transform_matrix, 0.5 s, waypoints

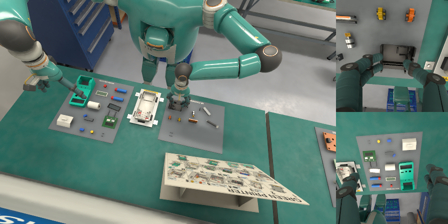R 553 -257 234, 0 0 -100, -1 -100 0, 126, tips 0 -75 146, 12 74 147, -12 74 147. L 369 172 34, 0 5 -100, 1 -100 -5, 40, tips 0 31 146, 12 -26 147, -12 -26 147. Base. Camera 815 156 761, -46 -3 -89, -21 98 8
right matrix: 1.000 -0.012 0.001 0.553 -0.012 -1.000 0.002 -0.257 0.001 -0.002 -1.000 0.234; gripper: 0.126; thumb: 0.000 -0.075 0.146; index: 0.012 0.074 0.147; middle: -0.012 0.074 0.147
left matrix: 1.000 0.006 0.002 0.369 0.005 -0.999 0.046 0.172 0.002 -0.046 -0.999 0.034; gripper: 0.040; thumb: 0.000 0.031 0.146; index: 0.012 -0.026 0.147; middle: -0.012 -0.026 0.147
base: 0.000 0.000 0.000

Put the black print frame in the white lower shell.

right matrix: 1.000 -0.012 -0.007 0.553 -0.012 -1.000 0.002 -0.257 -0.007 -0.002 -1.000 0.235
left matrix: 1.000 0.005 -0.001 0.368 0.005 -0.999 0.034 0.172 -0.001 -0.034 -0.999 0.038; gripper: 0.025; thumb: 0.000 0.018 0.143; index: 0.012 -0.020 0.145; middle: -0.012 -0.020 0.145
